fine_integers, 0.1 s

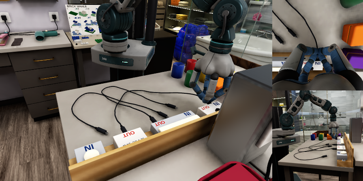R 390 454 56, 3 2 -100, 5 100 2, 4, tips 0 -9 152, 9 0 153, 0 14 155, -14 0 155. Base. Camera 908 334 360, -83 -20 -53, -26 96 5
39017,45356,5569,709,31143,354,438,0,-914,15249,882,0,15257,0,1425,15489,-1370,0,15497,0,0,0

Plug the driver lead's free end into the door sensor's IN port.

38883,45243,5650,736,31111,430,0,0,364,14356,-1412,0,13507,0,-1486,13468,1640,0,13384,17,0,2
